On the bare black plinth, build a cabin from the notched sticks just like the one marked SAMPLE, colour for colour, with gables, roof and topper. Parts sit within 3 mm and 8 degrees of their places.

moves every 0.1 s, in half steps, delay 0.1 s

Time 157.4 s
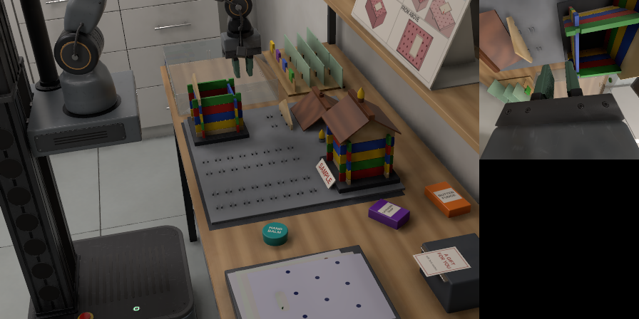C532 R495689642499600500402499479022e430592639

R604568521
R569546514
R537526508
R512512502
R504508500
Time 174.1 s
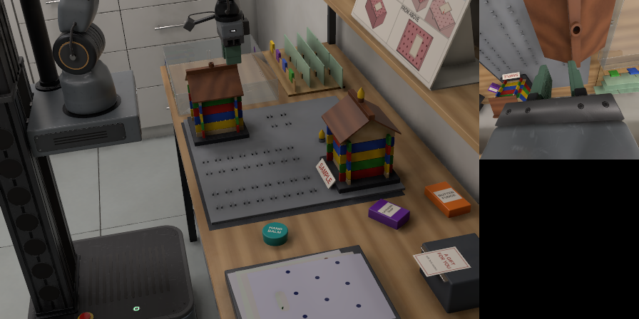C532 R488672630499600500480500598031e413582635

R614570463
R614582463
R615590461
R613590462
R610588463
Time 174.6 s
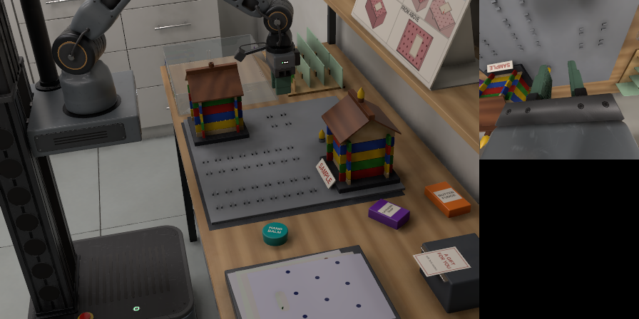C532 R518693620499600500480500598031e444604629

R601580467
R586568471
R555544481
R528524490
R513512498
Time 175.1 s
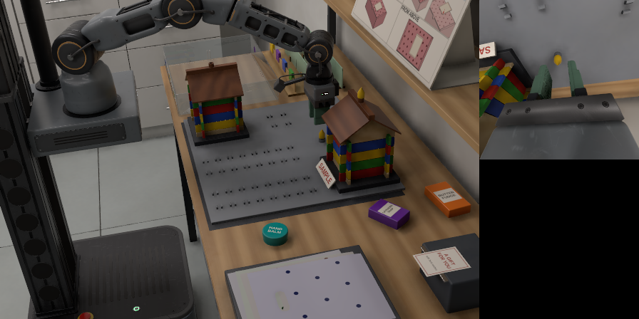C532 R536708613499600500480500598031e458630625

R504510500
R502506501
hold
R500502500
hold
